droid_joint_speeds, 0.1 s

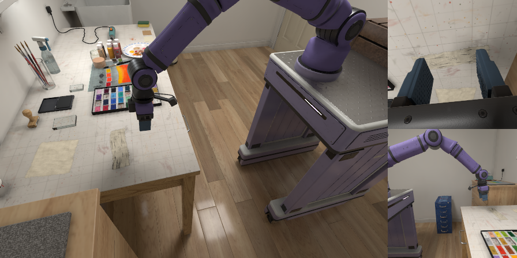R joints -7 63 1 67 -2 42 6, 1025 35 900, 12 1 -99, -6 100 0, 57. Camera 1001 583 1404, -20 -67 -72, -97 26 3

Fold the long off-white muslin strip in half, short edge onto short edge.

[0.02, 0.50, -0.03, -0.75, -0.01, -0.09, -0.01, 0.56]
